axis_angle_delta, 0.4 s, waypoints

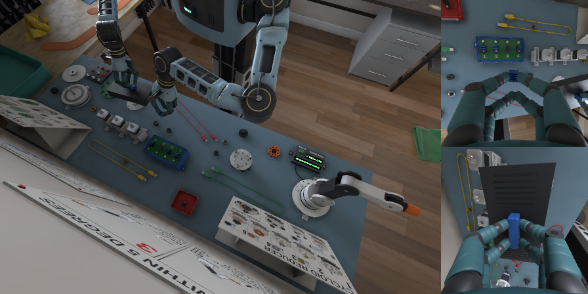R 376 -238 981, 24 16 -96, -92 -29 -28, 9, tips 18 -14 130, 19 12 130, -19 12 130, -19 -13 130. L 402 15 1035, 30 -15 -94, 14 -97 20, 6, tips 19 9 129, 19 -13 131, -19 -3 130, -19 6 130. Base. Camera 628 463 1684, -32 -24 -92, -59 80 0

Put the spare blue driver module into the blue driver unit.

right position: 0.0 0.0 0.0; gripper: 0.0; thumb: 0.0 2.8 -1.5; index: 0.0 -4.4 -4.5; middle: 0.0 -4.5 -4.3; ring: 0.0 4.5 -3.9
left position: 8.0 -0.2 -11.5; rotation: 0.95 0.20 0.23 16.8; gripper: 0.0; thumb: 0.0 -2.8 -1.8; index: 0.0 4.7 -4.5; middle: 0.0 4.2 -4.4; ring: 0.0 -4.3 -4.3
base: 0.0 0.0 0.0
